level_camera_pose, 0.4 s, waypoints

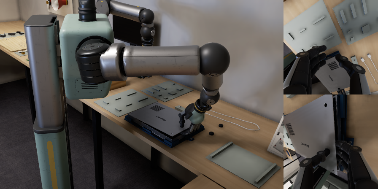R 209 696 1154, -33 87 38, 57 50 -65, 7, tips 0 -11 143, 23 14 148, 0 14 148, -23 14 148. L 41 578 1516, 1 100 0, 98 -1 17, 24, tips 0 22 145, 23 -20 147, 0 -20 147, -23 -20 147. Base. Camera 1532, 1 42 91, 100 -2 0
R552674539467587538557550435007t500500500i500500500m500500500r500500500 L510645629501600500598499517024t500500500i500500500m500500500r500500500 B500500500

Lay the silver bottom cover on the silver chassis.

R552674539476593528561537430034t500480502i500512498m500512497r500512497 Lm500499500
